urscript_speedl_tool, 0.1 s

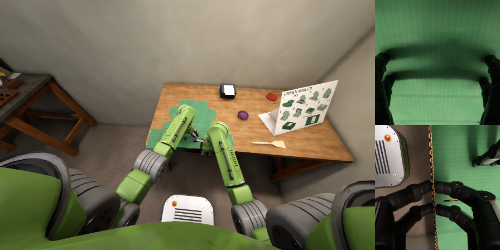R 101 704 308, -12 99 13, 10 -11 99, 0, tips 18 -13 141, 18 2 136, -18 3 137, -18 -12 141. L -7 750 418, 0 100 1, -100 0 9, 126, tips 19 74 147, 18 -75 146, -18 -74 146, -18 74 147. Base. Camera 764, 0 82 57, 100 0 0

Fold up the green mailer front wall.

speedl(in_tool([-0.005, 0.111, 0.026, 0.51, 0.02, 0.12]), a=5) # right
rq_move(233) # right
set_thumb([0.000, -0.071, 0.024]) # right
set_index([0.000, 0.084, 0.039]) # right
set_middle([0.000, 0.086, 0.040]) # right
set_ring([0.000, -0.121, 0.051]) # right
speedl(in_tool([-0.006, 0.001, 0.004, 0.00, 0.00, 0.00]), a=5) # left
rq_move(16) # left
set_thumb([0.000, 0.000, 0.000]) # left
set_index([0.000, 0.000, 0.000]) # left
set_middle([0.000, 0.000, 0.000]) # left
set_ring([0.000, 0.000, 0.000]) # left
set_base([0.000, 0.000, 0.00])
